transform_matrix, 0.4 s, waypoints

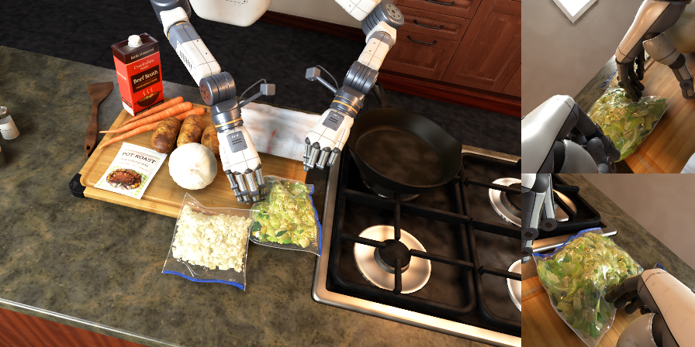R 557 204 36, -5 24 -97, 87 49 8, 73, tips 15 3 125, 21 91 126, 4 91 125, -13 92 122, -28 93 108. L 509 315 73, 24 -8 -97, -90 34 -26, 0, tips 21 -44 81, 18 -48 124, 6 -44 74, -10 -40 66, -22 -39 59. Camera 1151 276 741, -66 -7 -75, -21 97 10
right matrix: -0.490 0.871 -0.048 0.557 0.841 0.486 0.239 0.204 0.231 0.077 -0.970 0.036; gripper: 0.073; thumb: 0.015 0.003 0.125; index: 0.021 0.091 0.126; middle: 0.004 0.091 0.125; ring: -0.013 0.092 0.122; little: -0.028 0.093 0.108
left matrix: -0.351 -0.904 0.244 0.509 -0.936 0.341 -0.083 0.315 -0.008 -0.257 -0.966 0.073; gripper: 0.000; thumb: 0.021 -0.044 0.081; index: 0.018 -0.048 0.124; middle: 0.006 -0.044 0.074; ring: -0.010 -0.040 0.066; little: -0.022 -0.039 0.059

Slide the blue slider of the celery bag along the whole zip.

right matrix: -0.487 0.872 -0.049 0.556 0.843 0.484 0.236 0.203 0.229 0.073 -0.971 0.030; thumb: 0.013 0.001 0.124; index: 0.020 0.088 0.125
left matrix: -0.351 -0.904 0.243 0.509 -0.936 0.341 -0.084 0.315 -0.007 -0.257 -0.966 0.072; thumb: 0.021 -0.044 0.080; index: 0.017 -0.048 0.124; middle: 0.006 -0.043 0.074; ring: -0.010 -0.040 0.067; little: -0.022 -0.038 0.060
